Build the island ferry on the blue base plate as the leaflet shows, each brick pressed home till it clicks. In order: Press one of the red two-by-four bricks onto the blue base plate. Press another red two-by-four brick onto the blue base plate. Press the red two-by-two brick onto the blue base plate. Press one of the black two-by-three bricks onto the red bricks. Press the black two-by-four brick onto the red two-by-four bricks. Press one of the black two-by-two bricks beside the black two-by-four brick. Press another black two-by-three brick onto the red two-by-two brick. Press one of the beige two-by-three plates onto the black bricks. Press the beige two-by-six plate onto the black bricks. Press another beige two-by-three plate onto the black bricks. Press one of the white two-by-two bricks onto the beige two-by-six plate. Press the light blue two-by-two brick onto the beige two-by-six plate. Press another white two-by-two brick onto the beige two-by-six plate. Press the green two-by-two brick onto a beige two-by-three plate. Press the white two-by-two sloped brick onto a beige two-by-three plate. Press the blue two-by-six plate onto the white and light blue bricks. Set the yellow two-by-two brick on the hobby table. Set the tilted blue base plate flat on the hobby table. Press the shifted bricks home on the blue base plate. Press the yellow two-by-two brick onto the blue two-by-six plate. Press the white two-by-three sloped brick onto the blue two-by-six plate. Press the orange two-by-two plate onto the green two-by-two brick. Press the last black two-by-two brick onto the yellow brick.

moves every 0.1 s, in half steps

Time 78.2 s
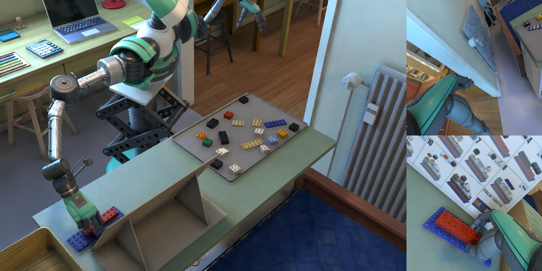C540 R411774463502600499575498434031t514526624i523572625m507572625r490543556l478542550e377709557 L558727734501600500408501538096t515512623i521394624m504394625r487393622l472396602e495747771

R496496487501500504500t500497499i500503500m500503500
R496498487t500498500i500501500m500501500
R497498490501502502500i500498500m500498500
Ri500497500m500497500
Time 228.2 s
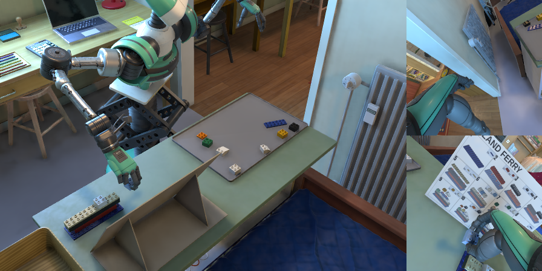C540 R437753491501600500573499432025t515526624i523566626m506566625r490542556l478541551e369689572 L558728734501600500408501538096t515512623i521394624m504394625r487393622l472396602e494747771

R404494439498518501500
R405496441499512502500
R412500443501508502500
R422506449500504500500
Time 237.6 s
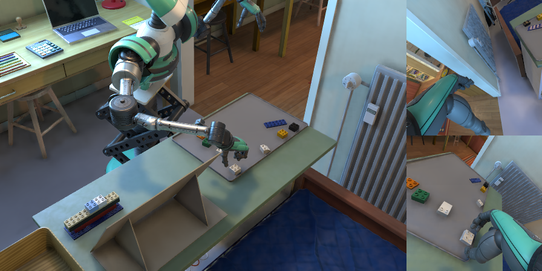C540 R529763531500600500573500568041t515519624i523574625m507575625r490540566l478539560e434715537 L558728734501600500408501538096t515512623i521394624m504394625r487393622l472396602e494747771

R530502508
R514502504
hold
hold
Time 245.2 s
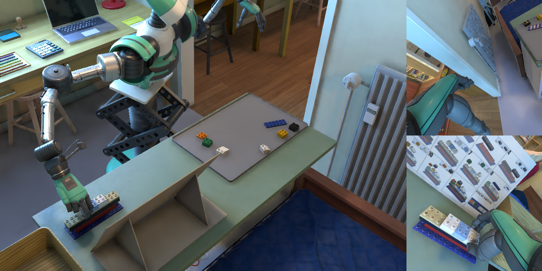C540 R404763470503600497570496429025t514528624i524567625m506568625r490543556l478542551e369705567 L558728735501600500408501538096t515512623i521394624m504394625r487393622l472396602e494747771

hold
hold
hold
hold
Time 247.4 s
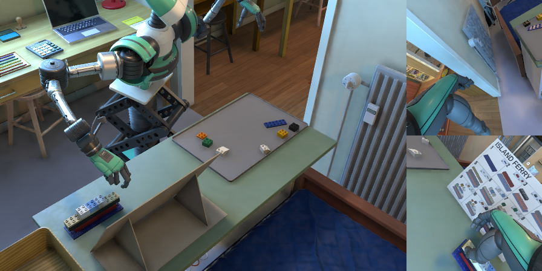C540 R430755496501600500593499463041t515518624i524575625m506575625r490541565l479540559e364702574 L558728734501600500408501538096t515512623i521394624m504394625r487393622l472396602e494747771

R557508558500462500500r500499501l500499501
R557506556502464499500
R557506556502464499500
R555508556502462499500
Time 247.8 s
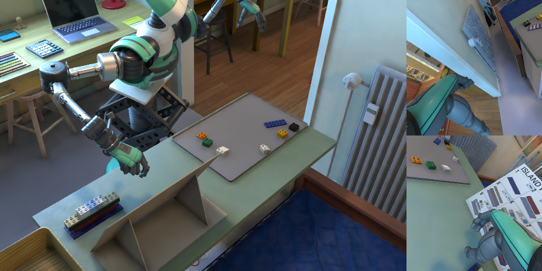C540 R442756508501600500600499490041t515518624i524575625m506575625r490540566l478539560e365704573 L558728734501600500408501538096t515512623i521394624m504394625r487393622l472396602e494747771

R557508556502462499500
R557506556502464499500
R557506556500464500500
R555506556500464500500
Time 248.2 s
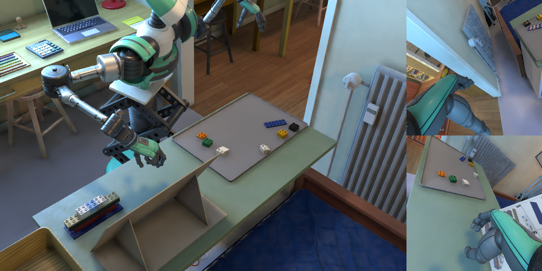C540 R455758520501600500598499518041t515518624i524575625m506575625r490540566l478539560e368705568 L558728734501600500408501538096t515512623i521394624m504394625r487393622l472396602e494747771

R555506556500464500500
R557506556500462500500
R557508556502462499500
R557508556502464499500
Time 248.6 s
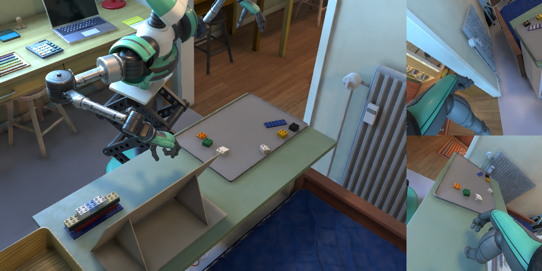C540 R467759533500600501589499545041t515518624i524575625m506575625r490540566l478539560e374706561 L558728734501600500408501538096t515512623i521394624m504394625r487393622l472396602e494747771

R555506556500464500500
R555506558500464500500
R557506558500464500500
R557506556500464500500
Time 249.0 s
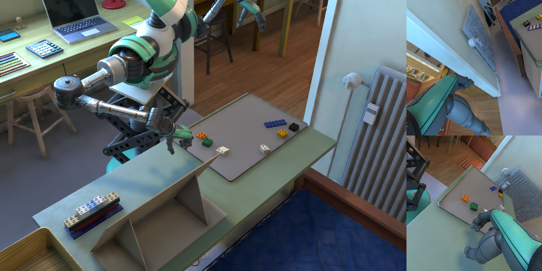C540 R479761545500600500574500567041t515518624i524575625m506575625r490540566l478539560e383707552 L558728734501600500408501538096t515512623i521394624m504394625r487393622l472396602e494747771

R557506556500464500500
R563508562502466499500
R569508569502468499500
R567508567500478500500
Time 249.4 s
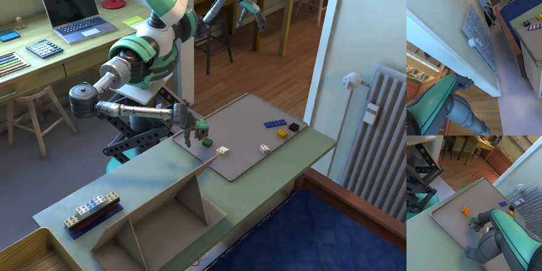C540 R493762559499600500555500583041t515518624i524575625m506575625r490540566l478539560e398709543 L558728734501600500407501538096t515512623i521394624m504394625r487393622l472396602e494747771

R561506563499490498500
R552506553
R540504542
R528502529
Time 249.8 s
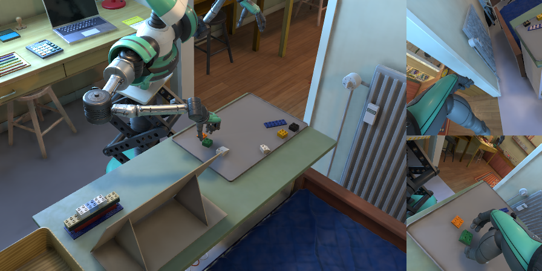C540 R504764569500600500553500585041t515518624i524575625m506575625r490540566l478539560e410711539 L558728734501600500408501538096t515512623i521394624m504394625r487393622l472396602e494747771

R518502519
R509502510
R503500503
hold
hold
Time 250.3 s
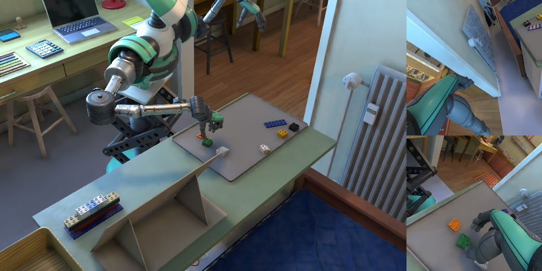C540 R505764571500600500553500585041t515518624i524575625m506575625r490540566l478539560e413712538 L558728734501600500408501538096t515512623i521394624m504394625r487393622l472396602e494747771

R499512498
R498528499500498500500
R498536499
R498536499
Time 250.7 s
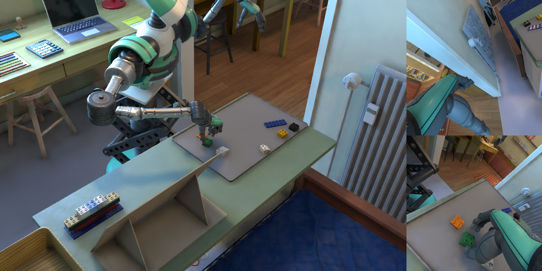C540 R505770571500600500553500585041t515518624i524575625m506575625r490540566l478539560e413712538 L558728734501600500408501538096t515512623i521394624m504394625r487393622l472396602e494747771

R500528500
R500520500t500502500i500498500m500497500
R500510500t500505500i500496500m500495500
R500504500i500496500
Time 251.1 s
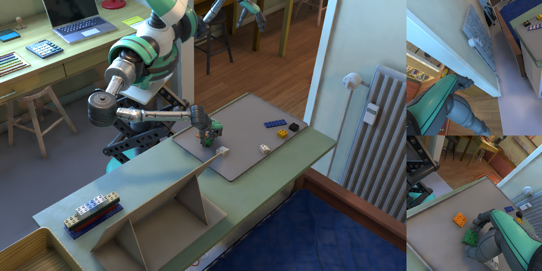C540 R505774571500600500553500585036t515521624i524572625m506571625r490540566l478539560e414713538 L558728734501600500408501538096t515512623i521394624m504394625r487393622l472396602e494747771

Rt500504500i500496500m500495500
Rt500504500i500496500m500495500
Ri500496500m500495500
Rt500499500i500496500m501500500
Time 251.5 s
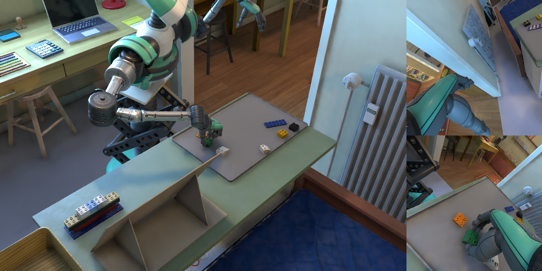C540 R505774571500600500553500585029t515523624i524568625m506567626r490540566l478539560e414713538 L558728734501600500408501538096t515512623i521394624m504394625r487393622l472396602e494747771

Rt499500500i500501500m500499500
Rt501513497i499495499m500494498r500500499l501500499
R500496500t502527492i499490497m499488495r500500497l501500497
R500482500t504534487i498484495m499484493
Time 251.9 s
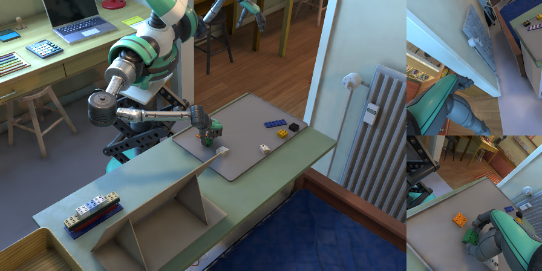C540 R505773571500600500553500585026t515526624i524567625m507567625r490540564l479539558e414713538 L558728734501600500408501538096t515512623i521394624m504394625r487393622l472396602e494747771

R497464497t503532488i498484495m499484493r500500497
R482448482500504500500t503532488i498483495m499483493r500500497l501501497
R467444466500510500500
R452454452500522500500r500500497
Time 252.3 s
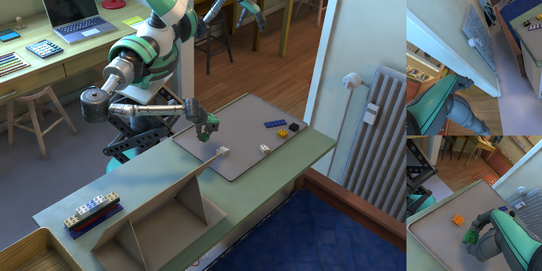C540 R500763566500600500557500582026t515526624i524567625m506566625r490540561l479540555e408711539 L558728734501600500408501538096t515512623i521394624m504394625r487393622l472396602e494747771

R445468442500532500500r500500497l500500498e418486527
R445480444501536502500e418492533
R449488449501538502500
R451492450500538500500r500501498l500501498
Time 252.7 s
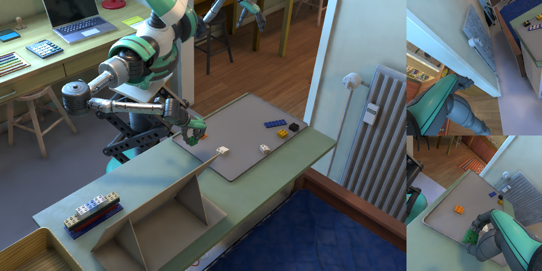C540 R489759554500600500577500563025t515526624i524567625m506566625r490540558l479540553e391708546 L558728734501600500408501538096t515512623i521394624m504394625r487393622l472396602e494747771

R451494450500538500500
R451494450500538500500
R451494450499538502500r499501499l500501499
R451494450499538502500
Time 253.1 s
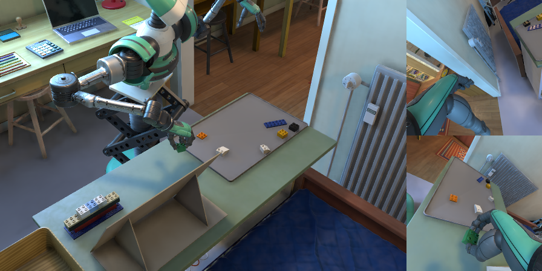C540 R478758543500600500592500539025t515526624i524567625m506566625r490541557l478541551e379706556 L558728734501600500408501538096t515512623i521394624m504394625r487393622l472396602e494747771

R451494450500538500500e458498542
R451494450500538500500r500502499e460500541
R451494450498538501500
R451494450498538501500
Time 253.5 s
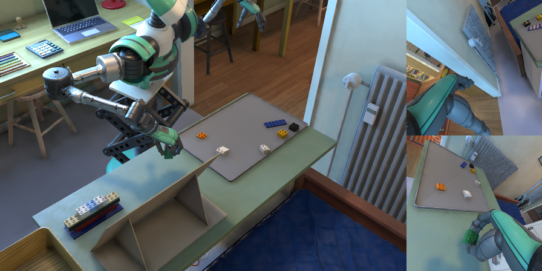C540 R467756532500600500599500511025t515526624i524567625m506566625r490543556l478541551e371705565 L558728734501600500408501538096t515512623i521394624m504394625r487393622l472396602e494747771

R451494450500538500500
R451492450500538500500
R451492450500538500500
R451494450498538501500
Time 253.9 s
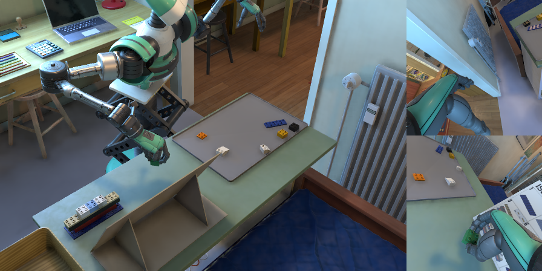C540 R457755521501600500598499482025t515526624i524567625m506566625r490543556l478541551e366702572 L558728734501600500408501538096t515512623i521394624m504394625r487393622l472396602e494747771

R451494450498538501500
R451494450500538500500
R451494450500538500500
R451494450498536501500e495490516
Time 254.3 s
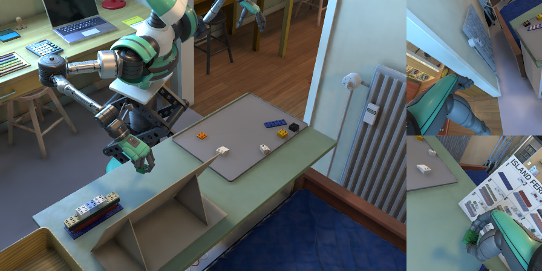C540 R446754511501600500589499455025t515526624i524567625m506566625r490543556l478541551e363699577 L558728734501600500408501538096t515512623i521394624m504394625r487393622l472396602e494747771

R451494448498538501500e496490514
R448494447498538501500
R443494442501536502500
R440498439500528500500
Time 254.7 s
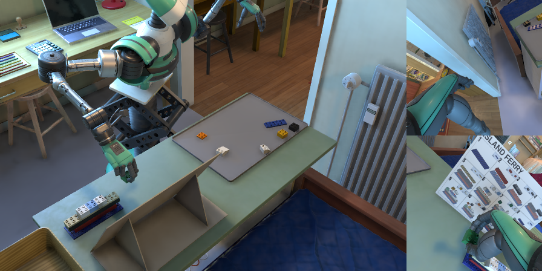C540 R434753499501600500574500433025t515526624i524567625m506566625r490543556l478541551e363697579 L558728734501600500408501538096t515512623i521394624m504394625r487393622l472396602e494747771

R440504439498518501500
R451514448498508501500
R466522462
R482526481
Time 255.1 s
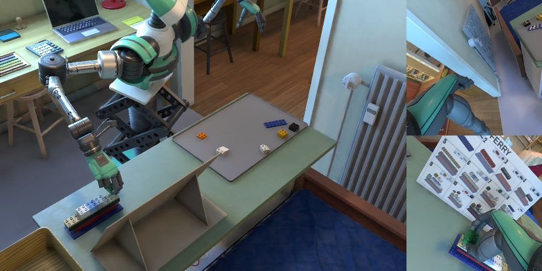C540 R425756489501600500570499429025t515526624i524567625m506566625r490543556l478541551e364699577 L558728734501600500408501538096t515512623i521394624m504394625r487393622l472396602e494747771

R494522495
R499512502500502500500
R501504502
R500500500
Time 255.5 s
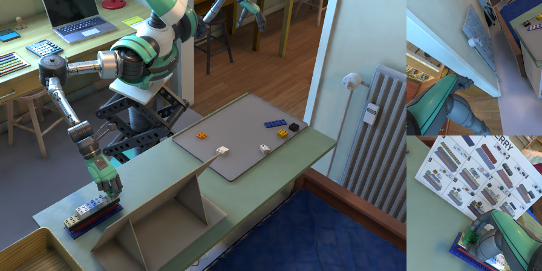C540 R425759489501600500570499428025t515526624i524567625m506566625r490543556l478541551e364699576 L558728734501600500408501538096t515512623i521394624m504394625r487393622l472396602e494747771

hold
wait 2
R500506500500498500500
R499512502
R499512502
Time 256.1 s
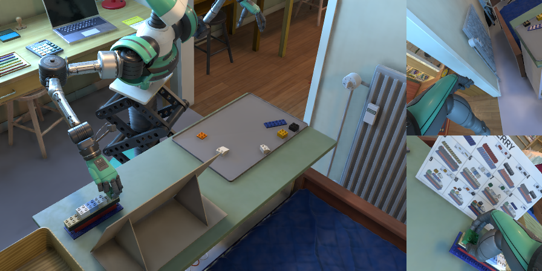C540 R424760489501600500570499429025t515526624i524567625m506566625r490543556l478541551e364700576 L558728734501600500408501538096t515512623i521394624m504394625r487393622l472396602e494747771

R498508501
R500506500
R500506500
hold
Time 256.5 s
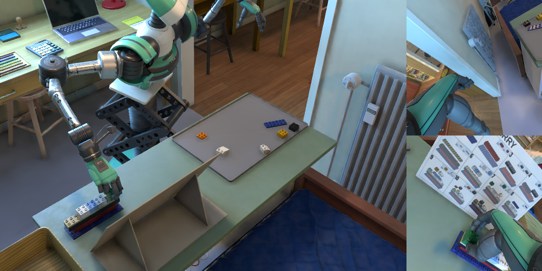C540 R424761489501600499570499429025t515526624i524567625m506566625r490543556l478541551e364700576 L558728734501600500408501538096t515512623i521394624m504394625r487393622l472396602e494747771

hold
R500500500
R500498500
hold
R498500499500498500500
hold
R500502500
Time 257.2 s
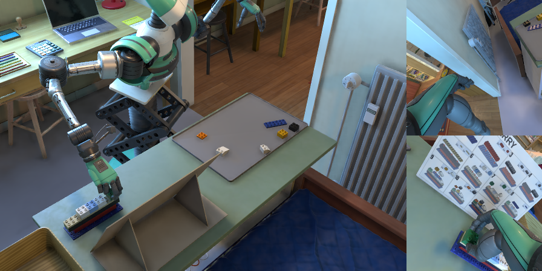C540 R424761489501600499571499429025t515526624i524567625m506566625r490543556l478541551e364700576 L558728734501600500408501538096t515512623i521394624m504394625r487393622l472396602e494747771

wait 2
R500504500t504539482i497479492m499480491
R500508500t504541482i497478492
R501512502t504541481m499479491
R501516502
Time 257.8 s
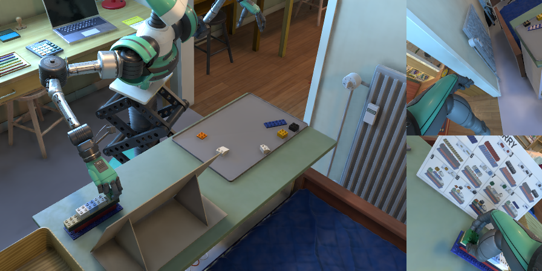C540 R424762489501600499571499429025t515526624i523566625m507566625r490543556l478541551e364700576 L558728734501600500408501538096t515512623i521394624m504394625r487393622l472396602e494747771

R498518501
R500518500
R501522502
R501526502
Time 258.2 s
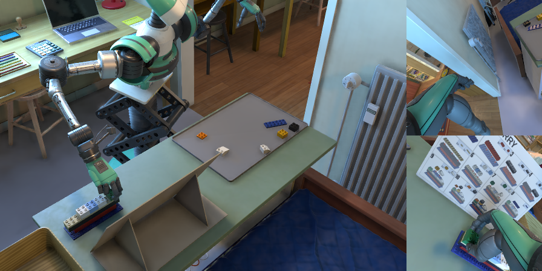C540 R424763489502600498571498429025t515526624i523566625m507566625r490543556l478541551e364701576 L558728735501600500408501538096t515512623i521394624m504394625r487393622l472396602e494747771

R501502496500500500500t506541480i498479492m498479490
R499502498502500501500
hold
hold
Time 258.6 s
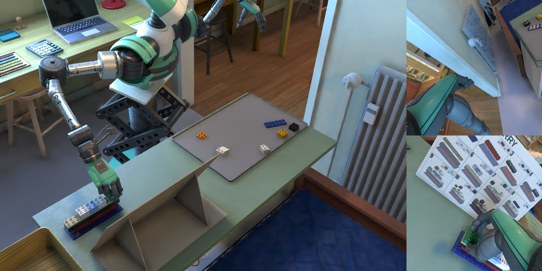C540 R424763488501600499571498429025t515526624i523566625m504566625r490543556l478541551e364701576 L558728734501600500408501538096t515512623i521394624m504394625r487393622l472396602e494747771

R500502500
hold
R500502500t503532488i498484495m501484494
R501500502t501512497i499495498m501494498
Rt500499500i500501500m500501500
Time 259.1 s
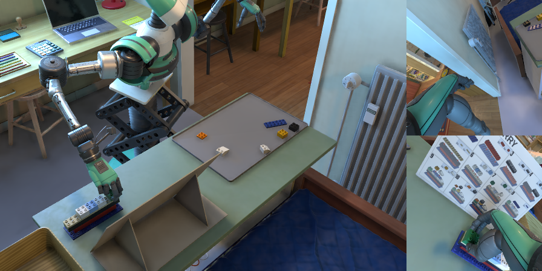C540 R424763489501600499571498429026t515526624i523567625m505566625r490543556l478541551e364700576 L558728734501600500408501538096t515512623i521394624m504394625r487393622l472396602e494747771

R500498500t500499500i500501500m499501500
Rt500499500i500502500m499502500
Rt500499500i500502500m499502500
R500494500t500494500i500506500m500506500r500499501l500499501
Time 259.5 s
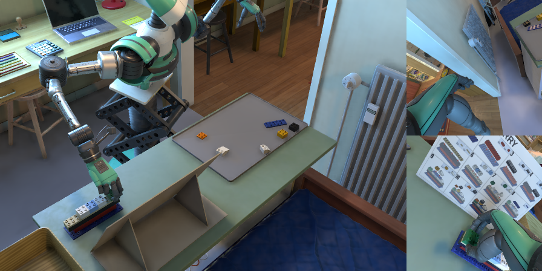C540 R424762489501600499571499429031t515523624i523570625m504569625r490543556l478541551e364700576 L558728734501600500408501538096t515512623i521394624m504394625r487393622l472396602e494747771

R501480502t500490500i500509500m501509500r500499502l501497503
R508470506t500493500i500507500m502507500r500498506l500499504
R535470519t500497500r500499504l500499503
R562478533r500499503l500501504
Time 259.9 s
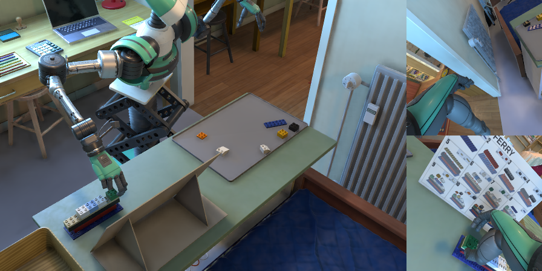C540 R429757491501600499570499429047t514515624i523577625m506577625r490541561l478540555e364698577 L558728734501600500408501538096t515512623i521394624m504394625r487393622l472396602e494747771

R582488544500502500500r500498503l501499504
R591498550500506500500r500498503
R594504553500508500500r500499503l501499503
R595504552502508499500e526480469
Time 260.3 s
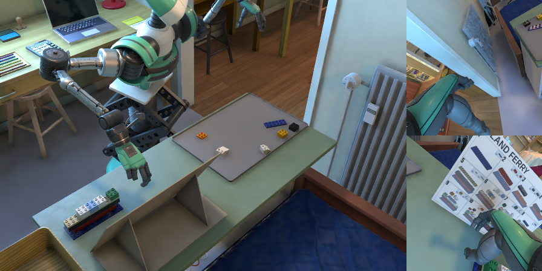C540 R449756502500600499567499426047t514516624i523578625m506577625r490539564l479539559e367691574 L558728734501600500408501538096t515512623i521394624m504394625r487393622l472396602e494747771

R595506552502510499500e528494460
R595506552500510500500r500501501
R595506552500510500500r500501501
R594508553500512500500r500501501
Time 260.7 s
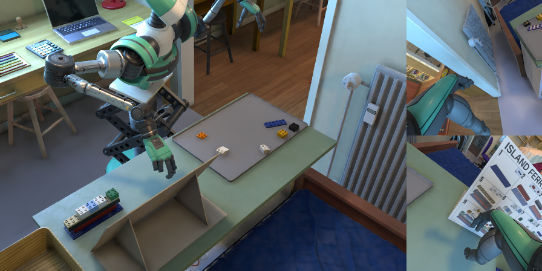C540 R469758513500600500562500421047t514516624i523578625m506577625r490540565l479539560e375691564 L558728734501600500408501538096t515512623i521394624m504394625r487393622l472396602e494747771

R595506550499512498500
R595506550499510498500
R595506552500510500500
R594506553500512500500
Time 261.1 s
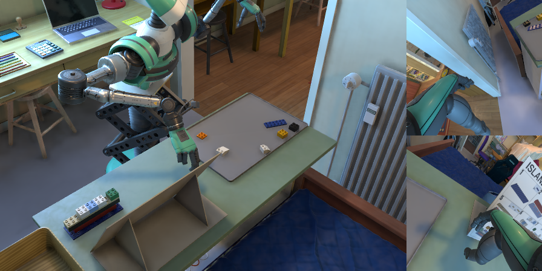C540 R490759525500600499555499417047t514516624i523578625m506577625r490540566l479539560e388698549 L558728734501600500408501538096t515512623i521394624m504394625r487393622l472396602e494747771

R595506550500512500500
R595506550500510500500
R594508553500510500500
R594508555500510500500
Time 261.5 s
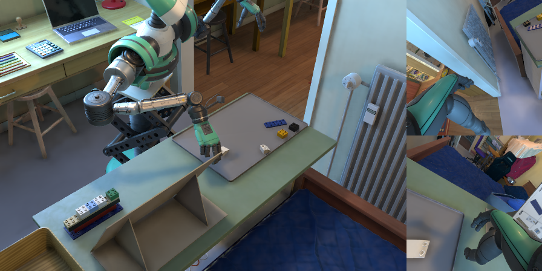C540 R510761536500600500548500412047t514516624i523578625m506577625r490540566l479539560e411712539 L558728734501600500408501538096t515512623i521394624m504394625r487393622l472396602e494747771

R596506554500510500500e622556488
R595506552500508500500e624546502
R595506552500508500500
R594508555500510500500
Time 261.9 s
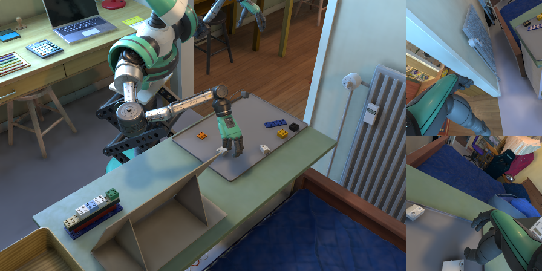C540 R531762547499600500542501409047t514516624i523578625m506577625r490540566l479539560e438724539 L558728734501600500408501538096t515512623i521394624m504394625r487393622l472396602e494747771

R594506555499508498500
R594506553499506498500
R586506549
R578504543e579500541
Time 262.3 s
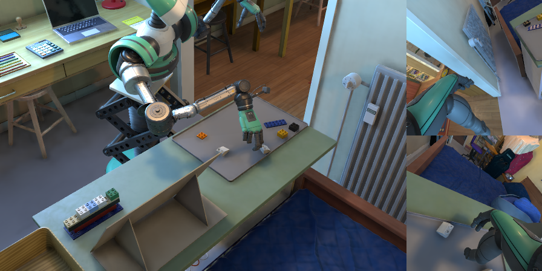C540 R550763558500600500538500407047t515516624i523578625m506577625r490540566l479539560e461729547 L558728734501600500408501538096t515512623i521394624m504394625r487393622l472396602e494747771

R564504537
R551502528
R536502520
R523500514
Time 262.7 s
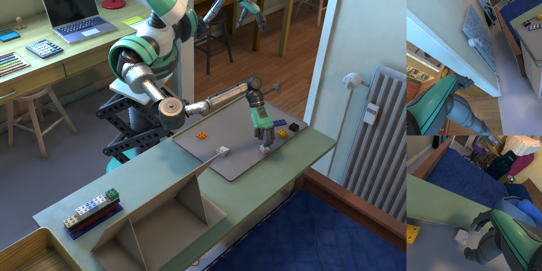C540 R560764563500600500538500407047t515516624i523578625m506577625r490540566l479539560e472728554 L558728734501600500408501538096t515512623i521394624m504394625r487393622l472396602e494747771

R510500505
R502500501
hold
hold
R501510498500502500500
